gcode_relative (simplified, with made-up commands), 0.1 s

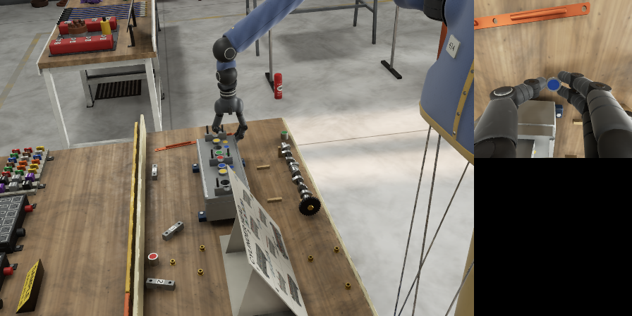R 644 -704 65, 0 -1 -100, -100 3 0, 19, tips 0 -23 176, 15 18 178, -15 18 178. Base. Camera 873 1090 1081, -12 -84 -52, -98 17 -5

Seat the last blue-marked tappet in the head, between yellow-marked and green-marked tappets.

G91 G1 X1.0 Y2.3 Z21.7 A0.0 B0.0 C-0.8 S4.0
M100 (thumb) 0.0 2.0 -1.0
M100 (index) 0.0 -2.4 -1.1
M100 (middle) 0.0 -1.0 -1.0
